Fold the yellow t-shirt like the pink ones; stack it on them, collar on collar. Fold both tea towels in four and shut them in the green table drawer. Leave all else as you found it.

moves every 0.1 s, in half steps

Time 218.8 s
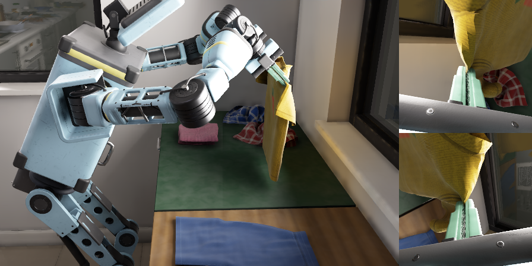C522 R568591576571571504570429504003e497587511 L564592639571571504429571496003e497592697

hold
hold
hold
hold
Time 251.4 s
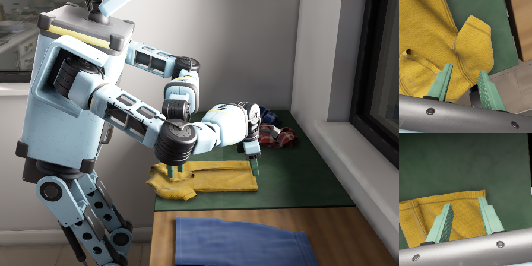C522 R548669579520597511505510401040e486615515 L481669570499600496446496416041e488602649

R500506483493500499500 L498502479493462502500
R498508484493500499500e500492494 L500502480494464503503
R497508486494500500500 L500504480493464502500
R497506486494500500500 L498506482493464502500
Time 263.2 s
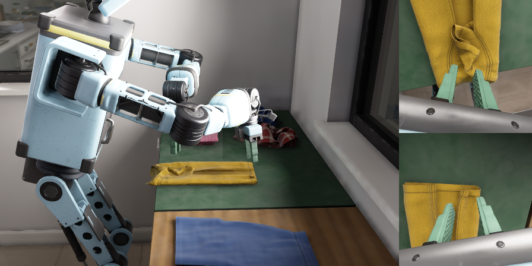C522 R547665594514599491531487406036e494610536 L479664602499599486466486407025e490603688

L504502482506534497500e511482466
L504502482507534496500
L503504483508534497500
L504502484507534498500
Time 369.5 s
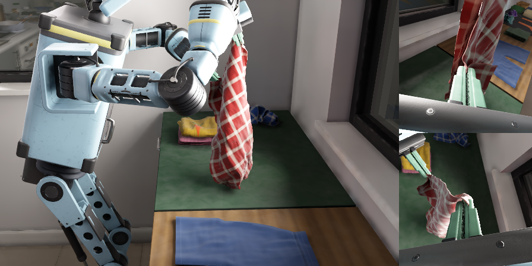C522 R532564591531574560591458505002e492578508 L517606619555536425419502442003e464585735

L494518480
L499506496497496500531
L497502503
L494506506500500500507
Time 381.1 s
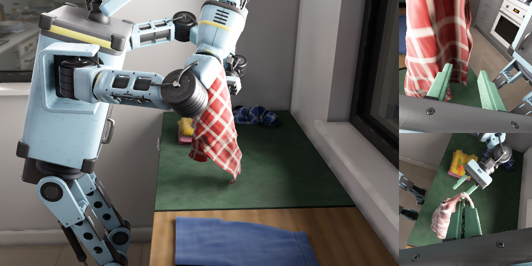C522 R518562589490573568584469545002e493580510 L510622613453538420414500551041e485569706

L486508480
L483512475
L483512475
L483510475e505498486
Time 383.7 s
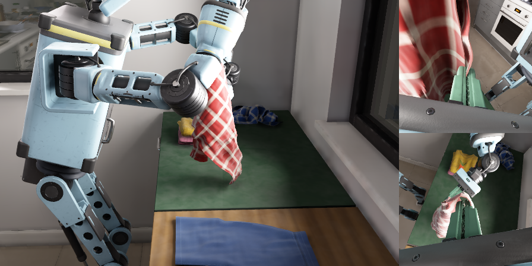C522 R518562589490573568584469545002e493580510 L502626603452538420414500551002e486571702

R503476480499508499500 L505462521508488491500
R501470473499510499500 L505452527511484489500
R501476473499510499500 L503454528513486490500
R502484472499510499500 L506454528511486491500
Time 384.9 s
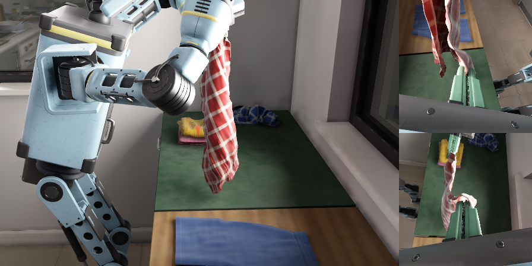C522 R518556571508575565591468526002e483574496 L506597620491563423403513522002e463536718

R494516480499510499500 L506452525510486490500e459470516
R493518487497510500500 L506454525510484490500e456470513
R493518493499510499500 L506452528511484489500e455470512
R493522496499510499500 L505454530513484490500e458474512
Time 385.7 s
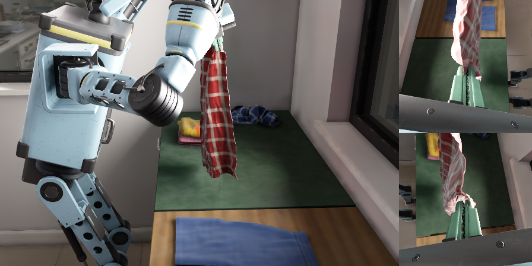C522 R515563568519577561594467512002e477578488 L509576631518574435404527504002e445525723

R493508516499510499500 L506452528510486490500e470490507
R490508516499508501500 L503454523510486493500e477492506
R480506512499508501500 L495460517508486494500e483498509
R465498505499506504500 L476470507506492500500e486504514
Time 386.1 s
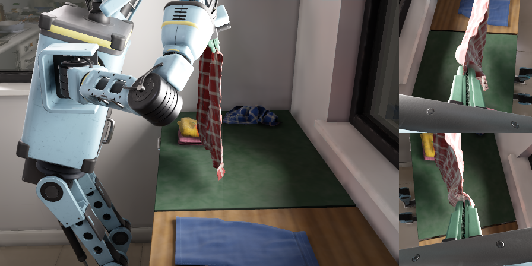C522 R513565571523577559594467506002e477577488 L509566637529577443406533496002e440524725

R450498499499502507500 L456484502503498506500e488512519
R445492497500500506500 L446490498500500506500e488514521
R445492497500500506500 L443494495499500504500e486516523
R445490497500500506500 L443494495499500504500e488516521
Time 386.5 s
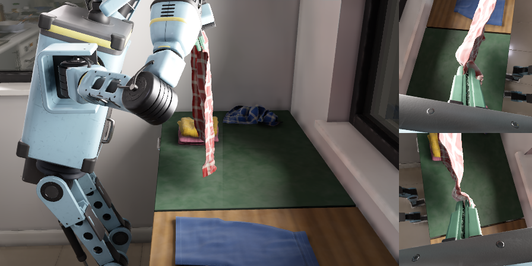C522 R501563570521578559595471505002e474575486 L499563636528578444405530495002e437526729

R448494497 L443500498500502506500e489518520
R448488497499500504500 L443498498e486514517
R452490498 L448500497501500504500e490512516
R470492499 L466498498
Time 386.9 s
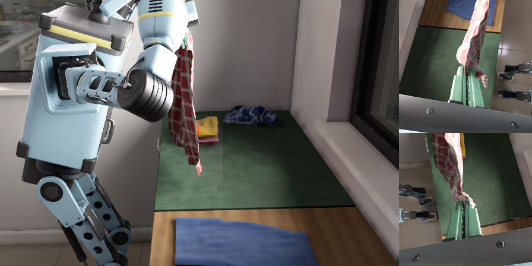C522 R490562570519579558596474505002e472573484 L487562636525579444404527495002e434530733

R489498500
hold
R503500500501500501500
L500500500
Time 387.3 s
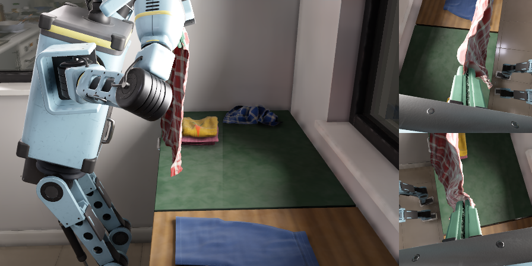C522 R489561570518579558596474505002e471573483 L485563636524579444404526495002e434530733

hold
hold
hold
hold
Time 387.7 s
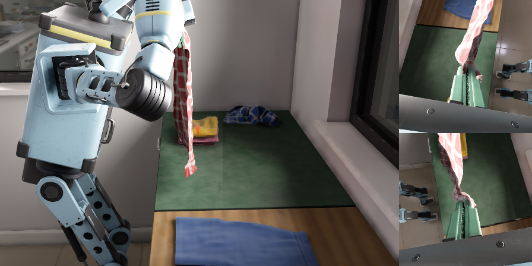C522 R489561570518579559596474505002e471573483 L485563636525579444404526495002e434530733

hold
hold
hold
hold
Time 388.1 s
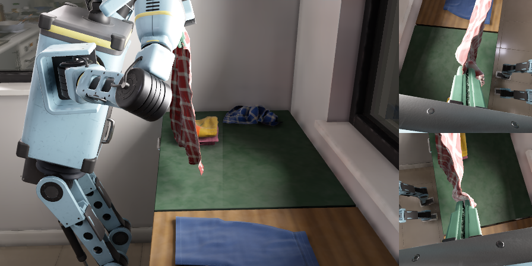C522 R489561570518579558596474505002e471573483 L485563636525579444404526495002e434530733

hold
hold
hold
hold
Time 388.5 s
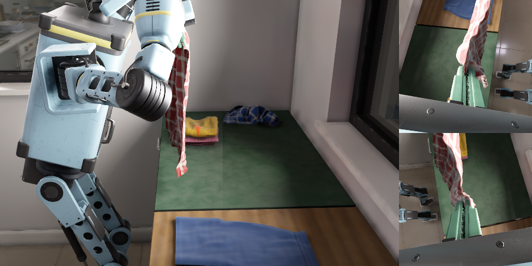C522 R489561570518579558596474505002e471573483 L485563636525579444404526495002e434530733

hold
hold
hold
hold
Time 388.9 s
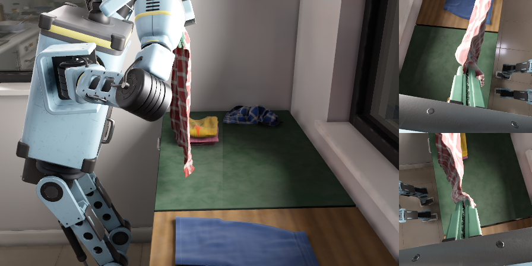C522 R489561570518579558596474505002e471573483 L485563636525579444404526495002e434530733

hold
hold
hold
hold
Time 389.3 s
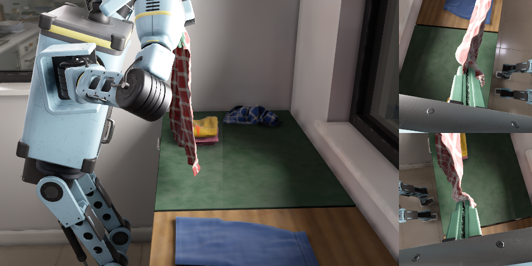C522 R489561570518579558596474505002e471573483 L485563636525579444404526495002e434530733

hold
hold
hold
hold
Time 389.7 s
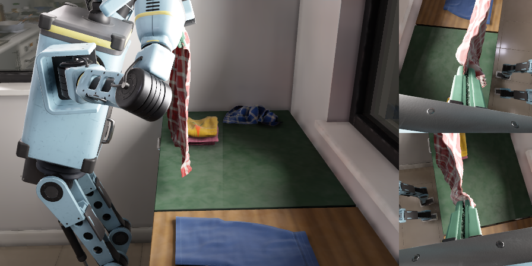C522 R489561570518579558596474505002e471573483 L485563636525579444404526495002e434530733

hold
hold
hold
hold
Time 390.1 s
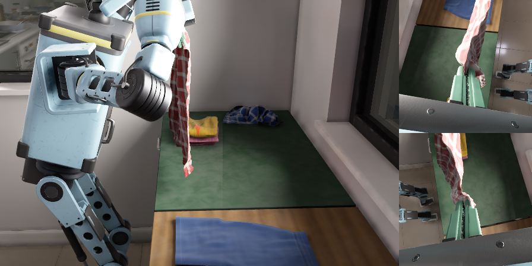C522 R489561570518579558596474505002e471573483 L485563636525579444404526495002e434530733

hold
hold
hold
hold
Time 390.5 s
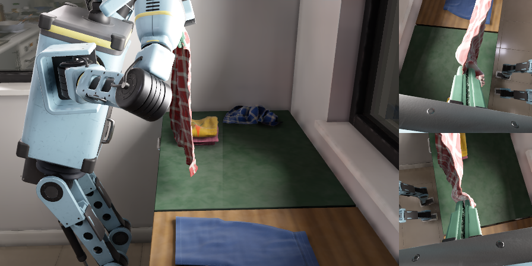C522 R489561570518579558596474505002e471573483 L485563636525579444404526495002e434530733

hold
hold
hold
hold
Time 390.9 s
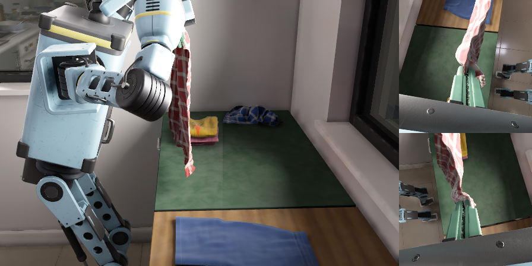C522 R489561570518579558596474505002e471573483 L485563636525579444404526495002e434530733

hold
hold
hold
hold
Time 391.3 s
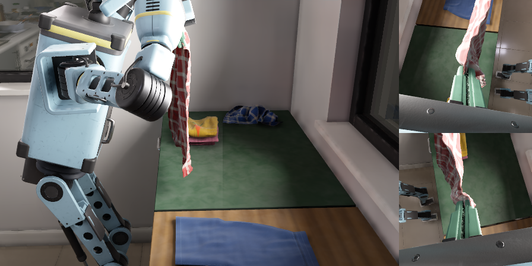C522 R489561570518579558596474505002e471573483 L485563636525579444404526495002e434530733

R479524496501500504500 L479524502496500504500e506526517
R460550492504498510500 L460550503493502510500e513550532
R462564493507498513500 L463566503492502511500e520560534
R476566496504498513500 L476568502495502511500e524556527
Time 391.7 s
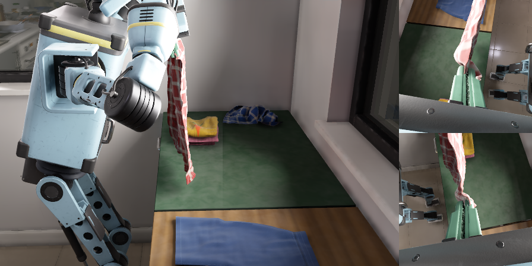C522 R483570569513578561598479505002e464578478 L479571636520578441402521495002e436538739

R499570499500500508500 L499572501499500507500
R517570500497500503500 L520570503503498503500
R533566501493502499500 L535564501507498501500
R542562502491502497500 L545560502508498500500
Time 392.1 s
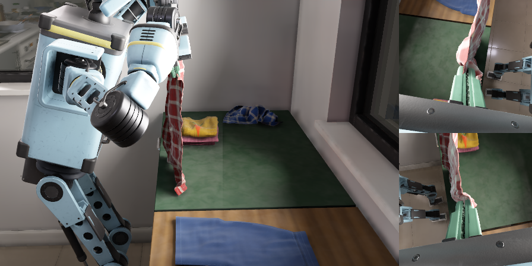C522 R486585569511580560598483505002e459584475 L482586636517580442402518495002e442544740

R554552502493502499500 L555552503507498498500
R561544503493502499500 L561546506506498497500
R564540503494502497500 L565540505506498497500
R567538503494502497500 L567536503507498498500
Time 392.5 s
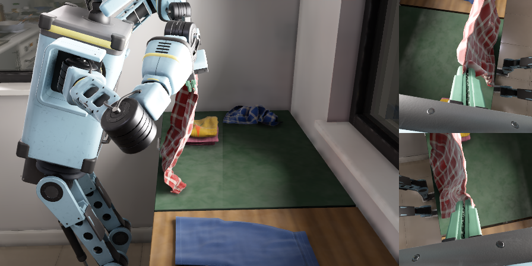C522 R498595569512582555598482505002e464589478 L495597637519582446402519495002e450546736

R567538503494502497500 L567536503507498498500
R565538502493502496500 L565538505506498497500
R562540502493502496500 L564540506507498496500e532502475
R561544503494502494500 L562544505508498494500
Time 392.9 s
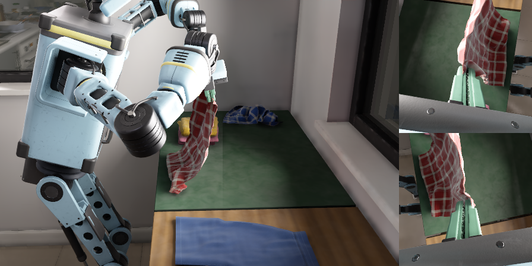C522 R512604570515585551598480505002e469594482 L509605638520584450402521495002e458547731

R558548503493502493500 L559546502508496494500
R557550502493502490500 L558548503508496491500
R557552502493504490500e512512514 L558550503508496491500
R555554503493504490500 L557554505508496491500
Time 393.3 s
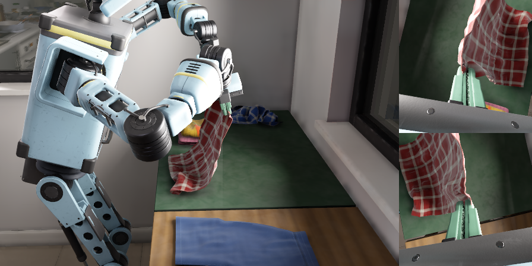C522 R525615571520586546597474505002e473598486 L521616639526586456404526495002e465549725

R554552502493504490500 L555552503508496491500
R554554502493502490500 L555554503508496491500
R554552502493502490500 L555552503508498491500
R554554502491504492500 L554554505508498491500
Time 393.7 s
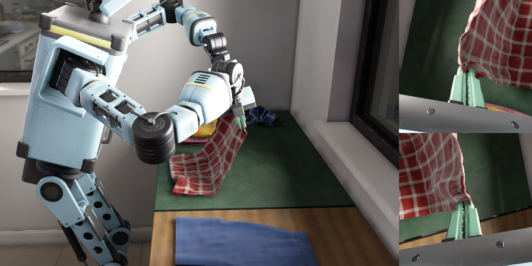C522 R536627571527587541595468505002e476602490 L533628639532587462405532495002e473553719

R555554503493504490500 L555554503510496490500
R555554503491504489500 L555552503510496490500e531518463
R554554502493504487500 L555552503508496489500e529522464
R554552502494504483500 L555552503507496484500e527546478
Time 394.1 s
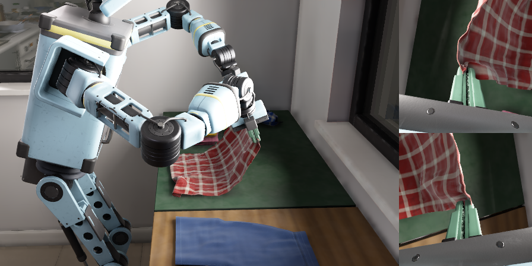C522 R548638572535587535592461505002e479606496 L545639640539587469408539495002e479558712

R554554502494504483500 L555552503508496483500e524564487
R555554503493504482500 L557552505508496483500e521572487
R555552503494504480500 L555552503508494483500e518576487
R555552503495504482500 L555552503508494483500e515580484
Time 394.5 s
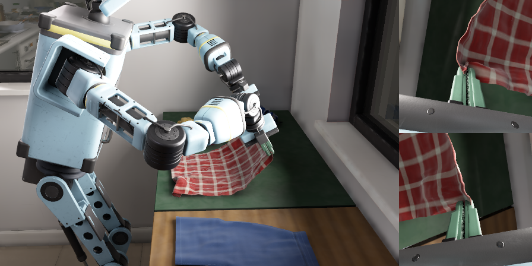C522 R560650573547583530586450505002e480611501 L557651640550583475414550495002e484573709

R557552502494506483500 L558552503508496483500e512582481
R559546502493506482500 L561544503507496482500e508578477
R559550502494504480500 L559548505507496482500e507582473
R562542502497504480500 L564540506507496479500e502580469
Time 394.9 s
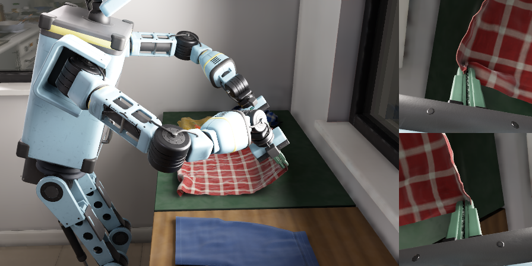C522 R573661573558578525579439505002e483617508 L570661641560577481421561496002e486590704

R564540503498504479500 L567540503505496477500e499580463
R567536503498504476500 L569536503504496476500e498576456
R568538502498504476500 L569536506504496476500e496568446
R565530502498502479500 L565528505504498479500e499548441
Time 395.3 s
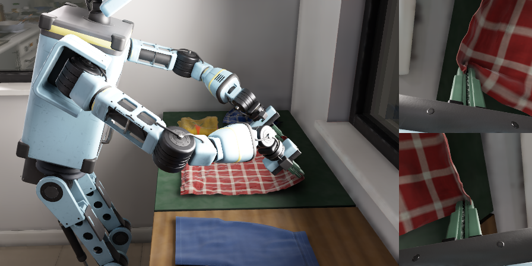C522 R587669574570568522569427504002e485621518 L584670642573567486432573496002e486606694

R541518501500502486500 L541516504503500486500
R514506500 L514506500
hold
hold
